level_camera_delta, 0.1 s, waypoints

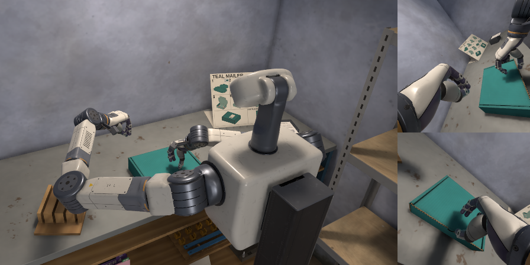R -23 963 1258, -6 100 0, -58 -3 81, 41, tips 15 19 124, 23 75 125, 6 75 125, -10 40 66, -21 39 59. L -228 823 1252, 24 91 35, -50 42 -76, 0, tips 15 -41 124, 24 -50 125, 7 -50 125, -9 -42 60, -21 -40 54. Base. Camera 1923, 4 54 84, 100 -8 0

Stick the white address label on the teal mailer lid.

R500525488483481509501t500500500i500500500m500500500r500499500l501500499 L500500500t500497499i499502499m500502499r500501500l501501501 B500500500
